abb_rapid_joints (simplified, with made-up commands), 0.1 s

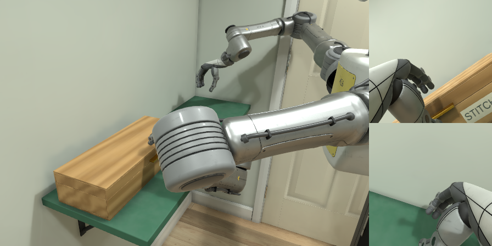R joints 90 94 -87 117 -118 57 -101, 592 -372 166, 18 8 -98, 92 -36 14, 47, tips 13 19 134, 25 82 136, 7 82 136, -12 83 132. L joints 77 58 -118 133 -31 -94 125, 580 142 104, 75 -7 -66, -66 7 -75, 60, tips 12 -13 134, 25 -89 135, 7 -89 135, -12 -90 131. Torso joints 621. Base. Camera 296 808 498, 29 -87 -39, -95 -32 3
T_ROB_R: MoveAbsJ [89.6,93.9,-87.4,117.1,-118.2,56.8,-100.7], v10, fine, tool0;
T_ROB_R: g_MoveTo 47.0;
T_ROB_R: Set_thumb [13.4,19.2,133.8];
T_ROB_R: Set_index [24.8,82.3,135.6];
T_ROB_R: Set_middle [6.8,82.4,135.7];
T_ROB_R: Set_ring [-11.6,83.0,131.5];
T_ROB_L: MoveAbsJ [76.6,57.6,-118.1,133.4,-30.5,-93.6,125.1], v10, fine, tool0;
T_ROB_L: g_MoveTo 60.2;
T_ROB_L: Set_thumb [12.4,-12.7,134.2];
T_ROB_L: Set_index [24.8,-88.9,135.2];
T_ROB_L: Set_middle [6.8,-89.2,135.1];
T_ROB_L: Set_ring [-11.6,-89.8,131.0];
Set_torso [621.5];
Set_base [0.0,0.0,0.0];

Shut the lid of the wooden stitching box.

T_ROB_R: g_MoveTo 46.9;
T_ROB_R: Set_thumb [13.7,18.9,133.9];
T_ROB_R: Set_index [24.8,81.8,135.6];
T_ROB_R: Set_middle [6.8,82.2,135.6];
T_ROB_R: Set_ring [-11.6,82.8,131.6];
T_ROB_L: MoveAbsJ [80.2,61.0,-115.6,137.6,-21.8,-88.6,122.9], v200, fine, tool0;
T_ROB_L: g_MoveTo 66.3;
T_ROB_L: Set_thumb [11.4,-8.7,134.2];
T_ROB_L: Set_index [24.8,-92.9,135.2];
T_ROB_L: Set_middle [6.8,-93.2,135.1];
T_ROB_L: Set_ring [-11.6,-93.8,131.0];
Set_base [-0.1,0.0,0.0];
